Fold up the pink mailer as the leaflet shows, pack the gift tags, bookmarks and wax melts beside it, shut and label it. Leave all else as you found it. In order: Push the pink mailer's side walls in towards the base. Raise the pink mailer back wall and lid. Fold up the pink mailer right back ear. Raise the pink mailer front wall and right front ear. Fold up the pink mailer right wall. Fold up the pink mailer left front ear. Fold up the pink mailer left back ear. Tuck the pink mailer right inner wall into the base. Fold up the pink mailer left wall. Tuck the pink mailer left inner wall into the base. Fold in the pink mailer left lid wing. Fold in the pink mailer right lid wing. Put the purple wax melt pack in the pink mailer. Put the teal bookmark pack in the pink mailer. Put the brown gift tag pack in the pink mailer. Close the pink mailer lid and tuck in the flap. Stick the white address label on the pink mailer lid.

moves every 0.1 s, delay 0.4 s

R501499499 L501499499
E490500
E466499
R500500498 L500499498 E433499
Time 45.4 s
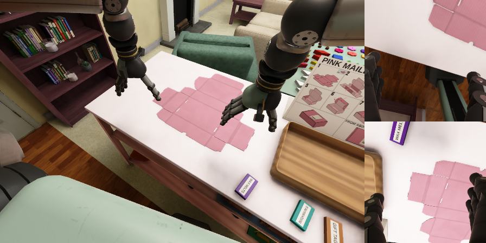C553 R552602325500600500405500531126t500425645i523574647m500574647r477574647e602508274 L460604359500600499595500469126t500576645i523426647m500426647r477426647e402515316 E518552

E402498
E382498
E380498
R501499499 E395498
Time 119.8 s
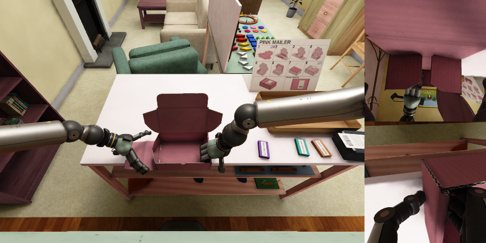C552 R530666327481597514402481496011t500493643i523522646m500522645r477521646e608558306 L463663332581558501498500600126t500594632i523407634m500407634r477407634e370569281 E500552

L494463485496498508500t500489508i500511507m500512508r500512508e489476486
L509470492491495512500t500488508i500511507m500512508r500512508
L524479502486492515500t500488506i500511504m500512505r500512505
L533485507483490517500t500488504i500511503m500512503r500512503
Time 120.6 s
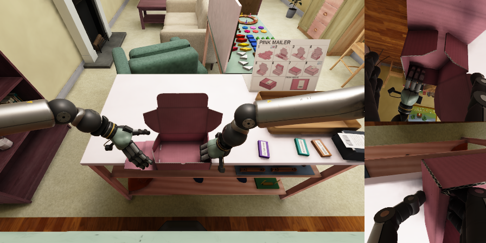C552 R531665328481597514402481496011t500493643i523522645m500522645r477521645e608558306 L466646328566575497487515598126t500579643i523426646m500425646r477426646e367558280 E500552

L535487507482488518500t500496500i500511500m500510500r500511500e565484541
L534490508485488517500t500492500i500512500m500512500r500512500
L535492509488486517500t500489500i500512500m500512500r500512500
L533498510496482514500t500488500i500512500m500512500r500511500
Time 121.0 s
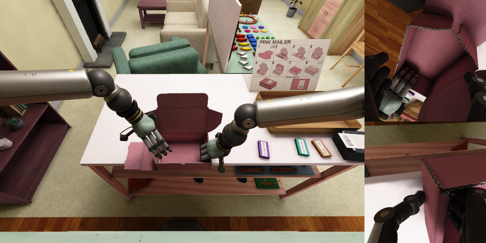C552 R530666327481597514402481496011t500493643i523522645m500521645r477521645e608558306 L478642330547587486468532589115t500571645i523438646m500438646r477438647e386550301 E500552

L532504510504478513500t500488500i500505500m500511500r500505500
L531507511508477513500t500489500i500505500m500505500r500505500
L531508511509477512500t500489500i500504500m500504500r500504500
L531509511510477512500t500488500r500504500
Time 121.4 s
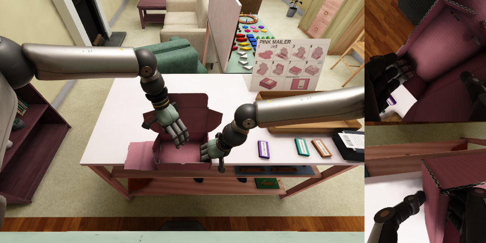C552 R530665327481597514402481496011t500493643i523522645m500521645r477521645e608558305 L492637334528592472442539571097t500565645i523451646m500450646r477451647e413545315 E500552

L529509511509480511500t500488500i500503500
L525512509506485508500t500493500i500505500m500505500r500505500
L520514506503490505500t500501500i500501500m500501500r500501500
L514512503502494503500t500500499e527506498
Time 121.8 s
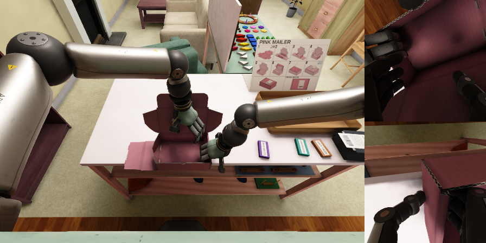C552 R530665327481597514402481496011t500493643i523522645m500521645r477521645e608558306 L508641340514598489413518546074t500551645i523459646m500459646r477459647e431546320 E500552

L508508501501496501500t500497500
L503504500501498500500t500488499i500505500m500505500r500505500
L500501500t500499500i500499500m500499500r500499500
Lt500497500i500501500m500501500r500501500
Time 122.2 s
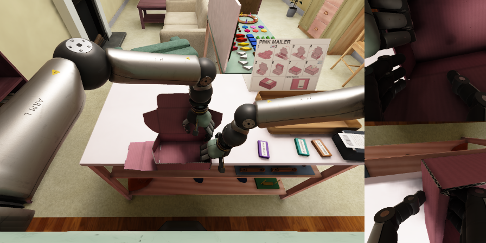C552 R530666327480597514402481496011t500493643i523522645m500521645r477521645e607558306 L518647344504600498404504528064t500544645i523462646m500462646r477462647e449549320 E500552

Lt500502500i500497500m500497500r500497500
hold
Lt500501500
hold
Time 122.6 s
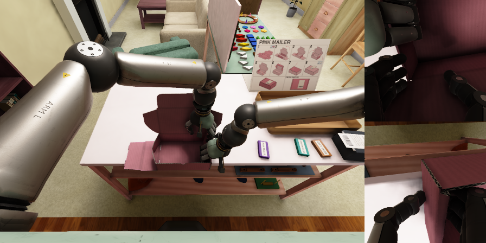C552 R530666327481597514402481496011t500493643i523522645m500521645r477521645e607558306 L520649345503600499403503526058t500539645i523463646m500463646r477463647e454550319 E500552

L498499498
hold
L498499499
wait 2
L499502499
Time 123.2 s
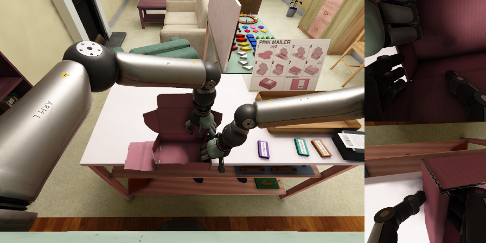C552 R530666327480597514402481496011t500493643i523522645m500521645r477521645e607558306 L520649345503600499403503526061t500540645i523461646m500461646r477461647e453550319 E500552

L498505500
L498508500
R499500499 L497510499
R499501499500500499500 L497510498
L495512499
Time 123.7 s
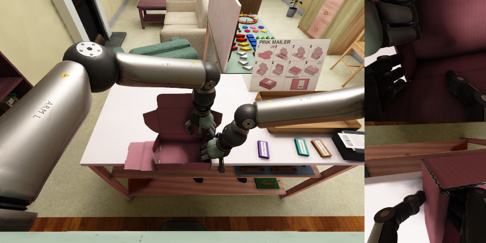C552 R530666327480597514402481496011t500493643i523522645m500521645r477521645e607558306 L519649345503600499403504526061t500540645i523461646m500461646r477461647e453550320 E500552

R499500500500500499500 L494513500m500500502
R498500500500500499500 L493515500
Rt500511495i500495499r500492498 L493517500m500501504
R498499500500500499500i500495500m500495499 L492519500
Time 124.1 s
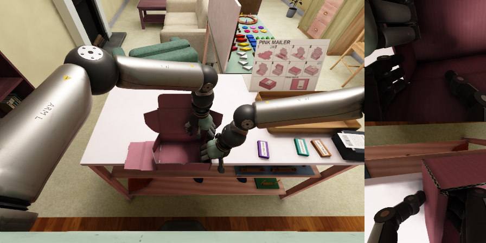C552 R530667327481597514402482496010t500493643i523522645m500521645r477520645e607559306 L519652345505600499404505526061t500540645i523461646m500461645r477461647e452552320 E500552

R499500500i500495499 L492518500m500501505
Rt500510496i500494499m500494499 L493518500r500502500
Rt500511496r500493498 L494518500m500502505
hold
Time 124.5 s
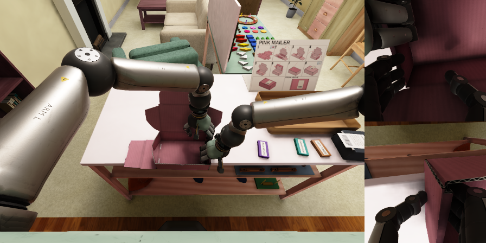C552 R530667328483598514401483496005t500496642i523520645m500518645r477517645e606559308 L519653346508600499404508527062t500540645i523461646m500460644r477460647e450553321 E500552

Ri500493498m500493498r500492497 Lm500503505r500504500
Lm500503505r500505500
hold
Lm500503505r500505500
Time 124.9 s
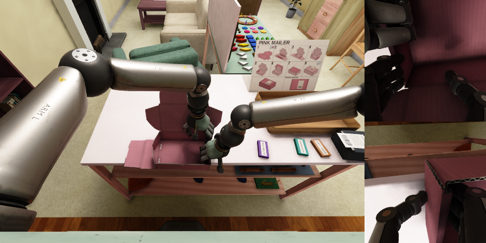C552 R531667328484598514401484496005t500496643i523519645m500518646r477517645e605559309 L518653347509600499404509527063t500540645i523461646m500459645r477459646e449554322 E500552

Rt500508496i500494498m500494498r500493498 Lm500503506r500506500
R498499500t500503499i500498499m500498499r500498499 L495513499
R498499500499500501500t500499500i500501500m500501500r500501500 L496508500r500506500
R498498500 L499500499r500504500
R498497501499500501500t500499500i500501500m500501500r500501500 L500491499r500499500
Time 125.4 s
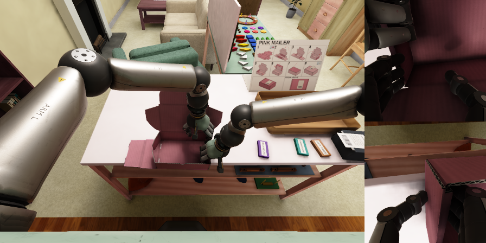C552 R530667328484598514401484496004t500497643i523520646m500518646r477517645e605559309 L518653347510600499404510527062t500540645i523461646m500460645r477459647e448554322 E500552

R498497500499500502500i500501500m500501500r500501500 L499486499m500504500r500497500
R498497499t500497500i500503500m500503500r500503500 L498483498501500503500m500501498
R498497497500500501500t500490500i500508500m500507500r500507500 L497489497m500499496
R498497498t500480500i500510500m500509500r500510500
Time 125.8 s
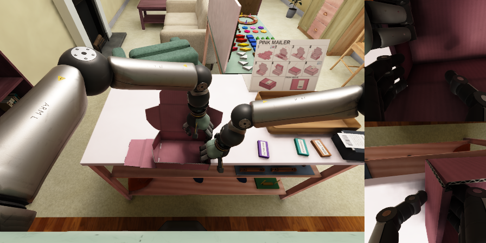C552 R530667328483598513402483496007t500495643i523521646m500520646r477518646e605559308 L518652346508600498404508527062t500540645i523461646m500460650r477464647e449553321 E500552

Rt500482501i500507501m500507500r500508501
Rt500487501m500503500r500504501 Lm500498499
Rt500494501i500500501
Ri500498500m500498500r500499500
